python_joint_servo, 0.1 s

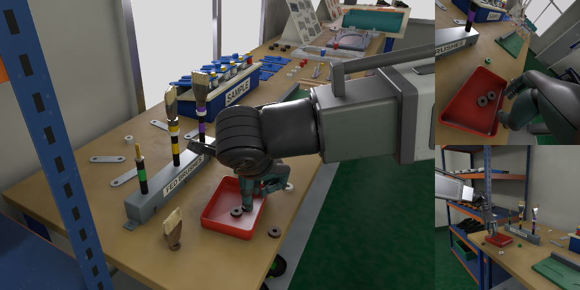R joints -22 75 63 -33 -92 118, 547 89 64, 1 0 -100, -3 -100 0, 33, tips 15 24 122, 24 72 123, 7 72 123, -8 32 78, -18 32 70. Torso joints 702. Camera 382 533 480, 42 -74 -53, -87 -49 0
arm.servo_j([-0.391, 1.313, 0.063, -0.582, -1.600, 2.064])
arm.gripper.move(0.033)
arm.move_thumb(0.015, 0.024, 0.122)
arm.move_index(0.024, 0.072, 0.123)
arm.move_middle(0.007, 0.072, 0.123)
arm.move_ring(-0.008, 0.032, 0.078)
arm.move_little(-0.018, 0.032, 0.070)
torso.move(0.702)

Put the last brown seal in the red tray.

arm.servo_j([-0.437, 1.304, 0.035, -0.566, -1.620, 2.105])
arm.gripper.move(0.035)
arm.move_thumb(0.015, 0.022, 0.122)
arm.move_index(0.024, 0.073, 0.122)
arm.move_middle(0.007, 0.073, 0.123)
arm.move_ring(-0.009, 0.032, 0.078)
